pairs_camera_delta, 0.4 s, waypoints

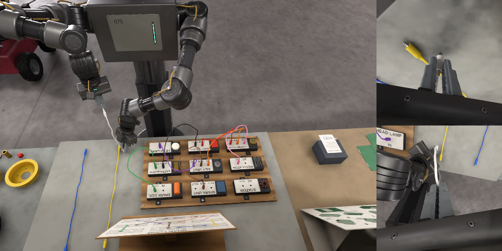R -355 -83 931, 0 62 79, -88 37 -29, 2. L -329 125 1170, -25 79 55, 75 52 -41, 11. Base. Camera 1032, 0 -62 -79

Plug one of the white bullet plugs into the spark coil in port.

R: position x=+0 y=+0 z=+0 grip=-2 | L: position x=+1 y=-1 z=-2 grip=-11 | base forward=+0 left=+0 turn_left=+0.0
